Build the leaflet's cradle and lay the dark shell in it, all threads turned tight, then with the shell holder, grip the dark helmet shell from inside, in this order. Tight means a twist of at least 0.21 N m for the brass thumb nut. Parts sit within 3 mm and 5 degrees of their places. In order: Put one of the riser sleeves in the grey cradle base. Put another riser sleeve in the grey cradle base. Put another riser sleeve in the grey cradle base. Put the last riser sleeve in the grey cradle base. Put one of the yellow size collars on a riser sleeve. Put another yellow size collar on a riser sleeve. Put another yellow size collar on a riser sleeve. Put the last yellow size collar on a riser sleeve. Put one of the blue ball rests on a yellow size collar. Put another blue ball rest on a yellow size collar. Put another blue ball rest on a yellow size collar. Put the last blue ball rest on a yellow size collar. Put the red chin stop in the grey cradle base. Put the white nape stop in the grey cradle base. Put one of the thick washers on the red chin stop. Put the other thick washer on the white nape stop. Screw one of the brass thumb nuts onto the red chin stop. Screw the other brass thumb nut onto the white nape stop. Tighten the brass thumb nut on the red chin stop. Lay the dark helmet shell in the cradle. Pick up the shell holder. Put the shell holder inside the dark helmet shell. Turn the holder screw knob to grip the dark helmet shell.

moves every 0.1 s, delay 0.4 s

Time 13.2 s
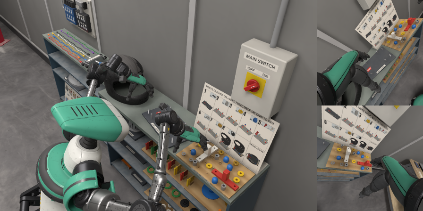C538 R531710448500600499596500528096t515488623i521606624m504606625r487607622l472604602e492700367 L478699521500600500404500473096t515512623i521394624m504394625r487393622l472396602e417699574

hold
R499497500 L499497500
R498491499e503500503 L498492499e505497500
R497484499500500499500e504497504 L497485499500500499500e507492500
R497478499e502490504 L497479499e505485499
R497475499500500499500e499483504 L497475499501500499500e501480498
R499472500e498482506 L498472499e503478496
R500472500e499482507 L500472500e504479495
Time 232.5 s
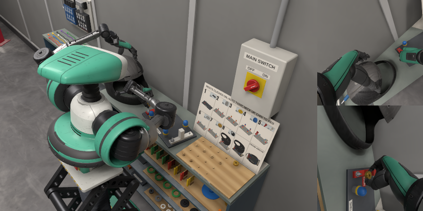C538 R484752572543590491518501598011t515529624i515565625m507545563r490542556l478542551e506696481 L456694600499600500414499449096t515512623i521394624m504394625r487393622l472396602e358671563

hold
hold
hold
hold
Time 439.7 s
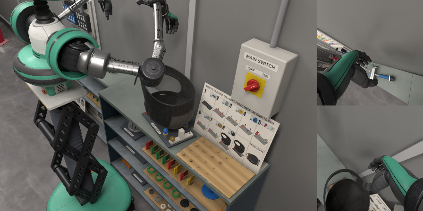C538 R508641574500600500547500588050t515514624i521579625m504580625r488580622l473582609e494640482 L422662690502600501494502400060t515491624i521416625m504416626r487415622l472413609e348653638

L484490513500505500500
L474497522500507500500
L470511525500508500500
L475528520500509500500
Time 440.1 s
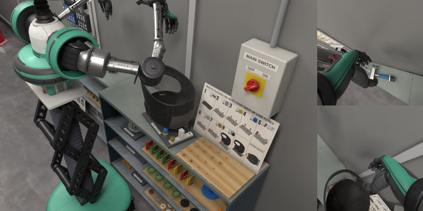C538 R508641574500600500547500588050t515514624i521579625m504580625r488580622l473582609e494640482 L422662690502600501494501400060t515491624i521416625m504416626r487415622l472413609e348653638

L484543512500510500500
L491551507500510500500
L495552505500509500500
L496553504500509500500
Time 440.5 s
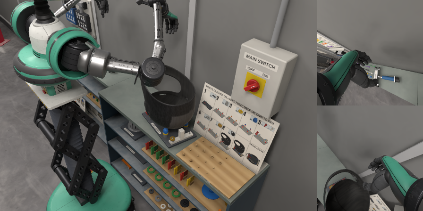C538 R508641574500600500547500588050t515514624i521579625m504580625r488580622l473582609e494640482 L411663699501600501484501401060t515491624i521416625m504416626r487415622l472413609e337652637

L497554502500510500500
L497554502500510500500
L498553502500509500500e495510492
L498553501500509500500
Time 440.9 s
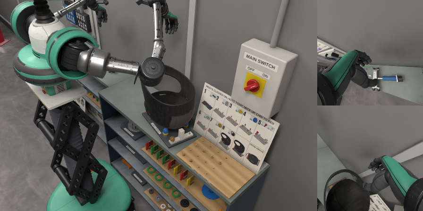C538 R508641574500600500547500588050t515514624i521579625m504580625r488580622l473582609e494640482 L408684702501600500470501405060t515491624i521416625m504416626r487415622l472413609e329657633

L499553500500509500500
L499554500500509500500
L499552501501509500500
L499550500501509500500
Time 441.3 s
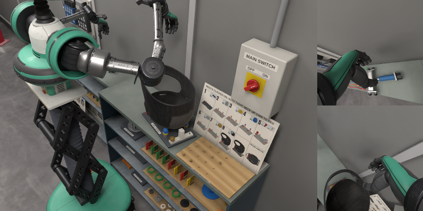C538 R508641574500600500547500588050t515514624i521579625m504580625r488580622l473582609e494640482 L407707703501600500457500410060t515491624i521416625m504416626r487415622l472413609e327661630

L500548500500509500500
L500547500500509500500
L500543500500508500500
L500527500
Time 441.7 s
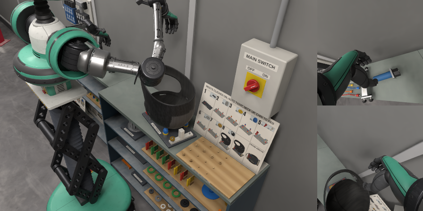C538 R508641574500600500547500588050t515514624i521579625m504580625r488580622l473582609e494640482 L406729703501600500445500416060t515491624i521416625m504416626r487415622l472413609e331667627

hold
L500500500501500500500
hold
hold
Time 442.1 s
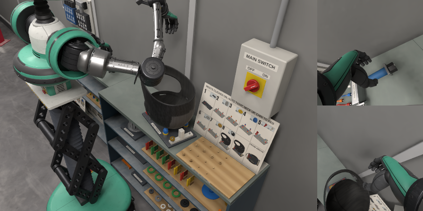C538 R508641574500600500547500588050t515514624i521579625m504580625r488580622l473582609e494640482 L406748703500600499436499424060t515491624i521416625m504416626r487415622l472413609e338672625

hold
hold
R500500500
L500501500
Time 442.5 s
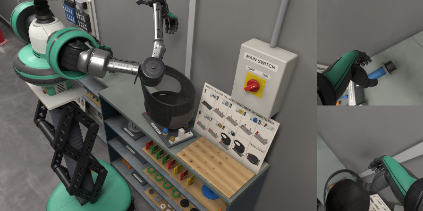C538 R508641574500600500547500588050t515514624i521579625m504580625r488580622l473582609e494640482 L406749703500600499435500424060t515491624i521416625m504416626r487415622l472413609e338672625

L500510500
L500520499
L501525498500499500500
L501524499
L501523499
L500521500
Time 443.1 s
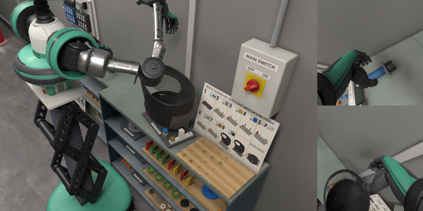C538 R508641574500600500547500588050t515514624i521579625m504580625r488580622l473582609e494640482 L406751703500600499435500424060t515491624i521416625m504416626r487415622l472413609e340673625

L500517500
L500513500
hold
L499502500
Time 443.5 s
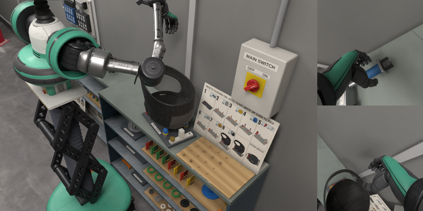C538 R508642574500600500547500588050t515514624i521579625m504580625r488580622l473582609e494640482 L406761702500600499436499423060t515491624i521416625m504416626r487415622l472413609e347676624

hold
hold
hold
hold
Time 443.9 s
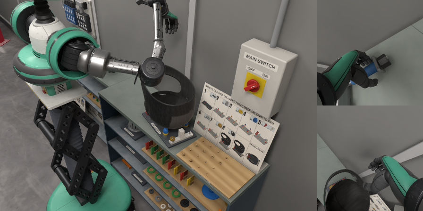C538 R508642574500600500547500588050t515514624i521579625m504580625r488580622l473582609e494640482 L406766702500600499436500423060t515491624i521416625m504416626r487415622l472413609e351676623

L500500501
hold
hold
hold
Lt502483500i500512500m500512500r500513500l498506501
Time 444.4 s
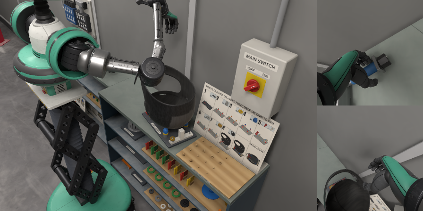C538 R508641574500600500547500588050t515514624i521579625m504580625r488580622l473582609e494640482 L406766702500600500436500423060t515491624i521416625m504416626r487415622l472413609e351676623

Lt502478501i502508502m499508502r497509502l498516502
Lt504467495i502517498m500516496r499516497l498516502
Lt506463486i501517497m501516495r500516496l500516500
L501499501t506463482i500516496m501516494r501516496l502515499
Lt504464481i499516496m501515494r501515495l502515498
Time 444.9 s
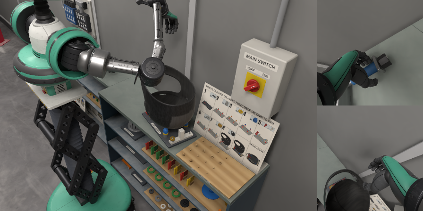C538 R508641574500600500547500588050t515514624i521579625m504580625r488580622l473582609e494640482 L406766702500600500436500423046t516483625i521422626m504422626r487422622l471417610e351676623

Lt503468476i499515494m501514492r502515494l503514498
Lt503473472i499515494m500513492r502514493l504514497
Lt502473472i499515494m500513491r502513492l505513496
Lt502475474i498515494m500512490r502513491
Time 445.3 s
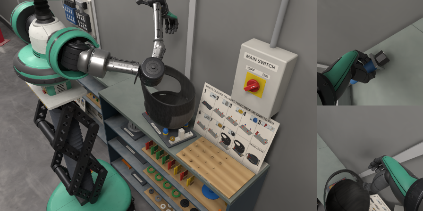C538 R508642574500600500547500588050t515514624i521579625m504580625r488580622l473582609e494640482 L406767703500600499436500424000t521451617i523437624m504440621r486439619l470433611e352676624

Lt501476476i497515493m500511489r502512491l504509497
hold
Lm501509489r501511490
Lm501509489
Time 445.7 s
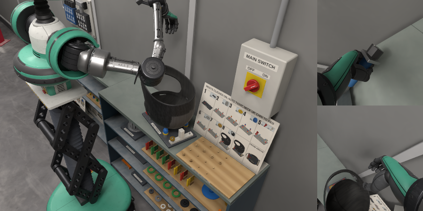C538 R508642574500600500547500588050t515514624i521579625m504580625r488580622l473582609e494640482 L406767702500600499436500423000t522444611i524439622m505455611r488452612l471441610e352676623

L499497501m502509488
L500495501m502508488r501506495l502505498
L500496501t501479479i498516494m502507488r501504496l502506498
Lt501479479m500507488r501505496l502507497
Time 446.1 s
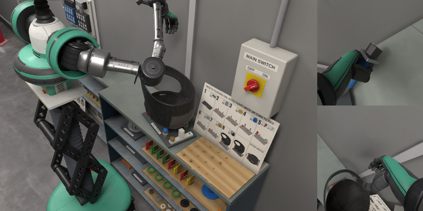C538 R508642574500600500547500588050t515514624i521579625m504580625r488580622l473582609e494640482 L406767702501600499436500423000t522444609i523439622m505462603r489458608l472445609e351676623

hold
hold
Lt496496503i498515493m499502492r501507490l506508495
Lt496495503m499503490r501509488l506508494
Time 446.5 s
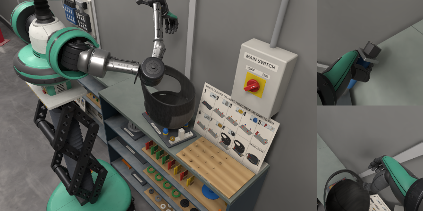C538 R508642574500600500547500588050t515514624i521579625m504580625r488580622l473582609e494640482 L406766702502600499436500423000t521440606i523439622m507468594r490463603l473449607e351676623

Lm499504489r501507491l504507495
Lt497494500i498518492m500502492l500505497
Lt498494499i498520491m501500494r500503497l500504498
Lt497496501i499517493r500503496l502505497
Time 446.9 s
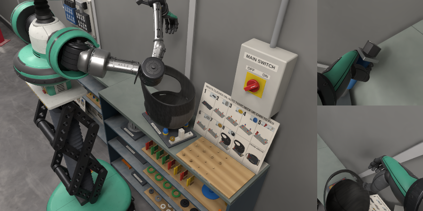C538 R508642574500600500547500588050t515514624i521579625m504580625r488580622l473582609e494640482 L406766702502600499436500423000t521439607i522438622m505469590r491468598l477453604e351676623

Ll502505497
Ll503504497
Lt497496500i498518493
Li498517493
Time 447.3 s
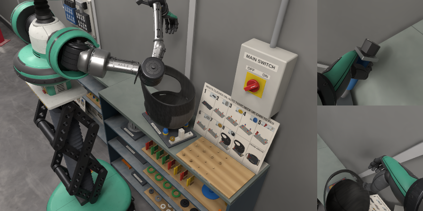C538 R508642575500600500547500588050t515514624i521579625m504580625r488580622l473582609e494640482 L406766702502600499436500423000t521438610i522434623m505469588r491471595l477457602e351676623

Lt498496500m500500493l502503498
hold
Lt498495499
Rt499497501i501504501m500501501r500498499
Rt499489501i501512501m500508501r500485494l501493500
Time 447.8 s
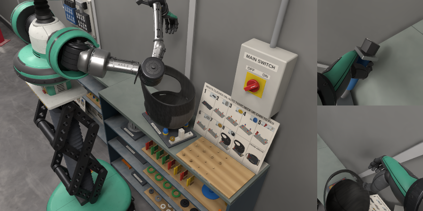C538 R508642574500600500547500588050t515514624i521579625m504580625r488580622l473582609e494640482 L406766702502600499436500423000t521438613i523433624m505468587r491471594l478458601e351676623

Rt500480500i502521500m501517501r501466477l503475492 Lt499495499i498517493l503504497
Rt500478498i502520498m502522499r502464458l506460473 Lt499496500i498516494l503505496
Rt500484498i502512499m502518499r502477456l505468457 Ll504505495
Ri501506498r501493472l503485460 Lt499495500l503505496
Rl500498478
hold
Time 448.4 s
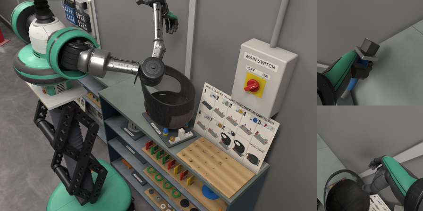C538 R508642574500600500547500588079t515500625i522596626m505592627r489553607l475563605e494640482 L406766702502600499436500423000t521439614i523434624m505468586r491471594l478458601e351676623

R501499495t500502501i500494501m500498500r500501496l500500498 L500497501
R504495476503496499500t500508502i500487502m500492500 L500494501
R508490456506493498500t500513501i500484501m500488500 L500492501
R510488443507491498500t500513501i500488500m500488500 L499490500
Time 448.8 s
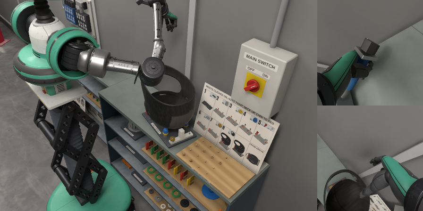C538 R508642574500600500547500588096t515488623i524605624m506606625r490539570l479539561e494640482 L406766702502600499436500423000t520440616i523434624m505468586r491471594l479459600e351676623

R511488441507490498500i500496500m500488500 L499487499502500502500m500501494
R511488441507490498500i500498500m500495500 L497481499
R510488445506491498500t500502498m500495500 L496472498502500503500
R508489455505492498500t500499500i500496500r500500499e467462444 L495472498
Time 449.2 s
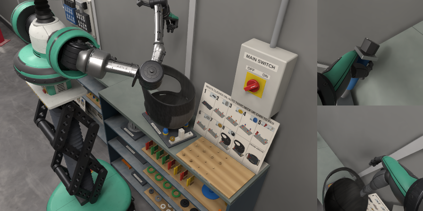C538 R510639564502600505541495591081t514497625i524590625m506596625r490540567l479539560e492640466 L407765703502600498436500423000t520440616i523434624m505468586r491471594l479458601e349676623

R505491466504493498500t501513500i500491500m500490499r500500497l500500498e464441452 L497477497
R504493472503495499500t500503500i501500500m500499500r500500499l500500499e460430463 L499482497500500502500
R506494472503496499500t501509499i500497500m500497499r500500499e463445475 L499481496
R509491461505495499500t500496499i500505500m500505500r500500501l500500501e465467480 L502474491499501501500e483490503
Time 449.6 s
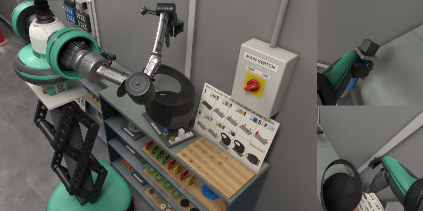C538 R515635541504599515529485595067t515505625i524587625m506587625r490540567l479539560e480631440 L406757702502600500436501423000t520440616i523434624m505468586r491471594l479458601e340674623

R511490452506493498500m500503500r500500501e468484482 L506466484498502499500e478487503
R508492462505495499500 L512460477497502497500e478487502
R503498482502497500500i500501500 L515460473496502496500e480489501
L517461472495502495500e483489502
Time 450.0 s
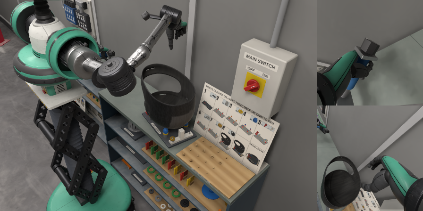C538 R517632530505598520521480596056t515512625i524583625m506583625r490540565l478539559e464608428 L405750700503600499436501423000t520440616i523434624m505468586r491471594l479458601e333672624

L517462473495502495500e485489502
R500500501 L517462473495502495500e488489502
L516461473494502496500e490489502
L516461472495502496500e492489503
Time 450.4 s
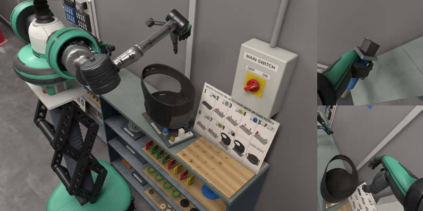C538 R519629518505597526514474595063t515508624i524586625m506586625r490540566l478539560e459607425 L410735690511599493434502424000t520440616i523434624m505468586r491471594l479458601e324667624

L516461471495502495500e493491502
L517461471495502495500e494492502
L517461472495502495500e496493503
L517462473495502495500e497494503
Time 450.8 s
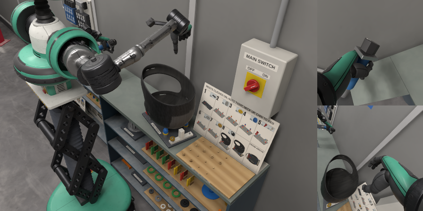C538 R520629519504597525514475596064t515507624i524586625m506586625r490540566l478539560e459607425 L417720679520597484433502426000t520440616i523434624m505468586r491471594l479458601e319663624

L516462473495502495500e499495503
L516461472495502495500e501496503
L516462472496502495500e502497503
L516462472496502495500e504498503
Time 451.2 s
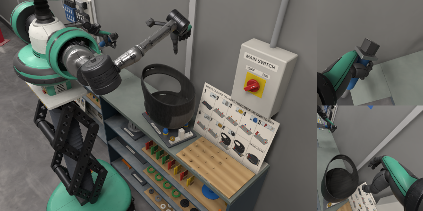C538 R520629518504597525514475596064t515507624i524586625m506586625r490540566l478539560e459607425 L425705667530592476431503427000t520440616i523434624m505468586r491471594l478458601e317661624

L516462472495502496500e506500504
L516462472495502496500e508500505
L516463472496502495500e509501505
L516463472496502495500e510501506
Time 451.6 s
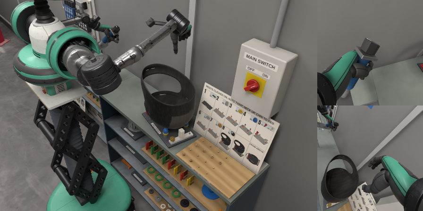C538 R520629518504597525514475596064t515507624i524586625m506586625r490540566l478539560e459607425 L432690655539586468430505429000t520440616i523434624m505468586r491471594l478458601e317661625

L516463472496502495500e513503506
L516463472496502495500e515503507
L516462472496502495500e517503507
L516463472495502495500e519503507
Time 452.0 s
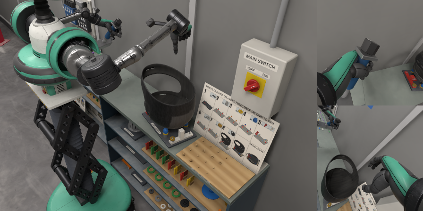C538 R520629518504597525514475596064t515507624i524586625m506586625r490540566l478539560e459607425 L439675643546579460429506430000t520440616i523434624m505468586r491471594l478459601e320662626

L516463472495502495500e521503507
L516464472496502495500e523503508
L516464472496502495500
L518466471496502494500t500495499m500501494
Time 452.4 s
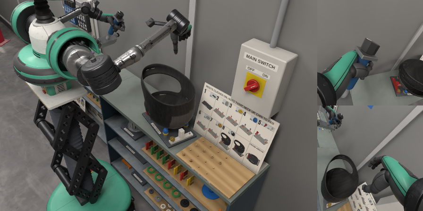C538 R520629518504597525514475596064t515507624i524586625m506586625r490540566l478539560e459607425 L447660632553570452428508432000t520440616i523434624m505468586r491471594l478459600e327664628

L519468469496502494500t500496500
L521473467495502494500
L523477466495502494500m500500494
L526482464495502494500
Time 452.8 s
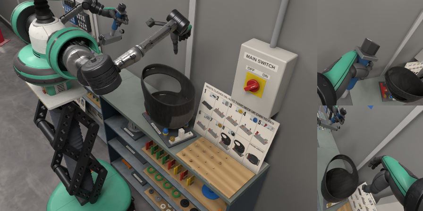C538 R520629518504597525514475596064t515507624i524586625m506586625r490540566l478539560e459607425 L454646620558560445427510433000t520440616i523434624m505468586r491471593l478459600e338667630

L527487463495502494500
L529493462495502494500
L529498462496501494500
L530502463496501494500
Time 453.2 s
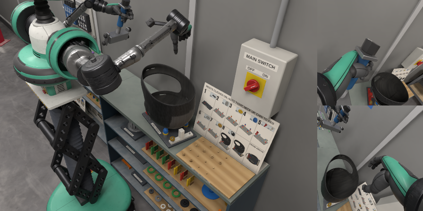C538 R520629518504597525514475596064t515507624i524586625m506586625r490540566l478539560e459607425 L464635606562549439426512434000t519440617i523435624m505468584r491472592l478459600e352670628

L530505463496501494500
L530507463496501495500
L529507463496502495500t501497500m500500495
L529507463496502494500
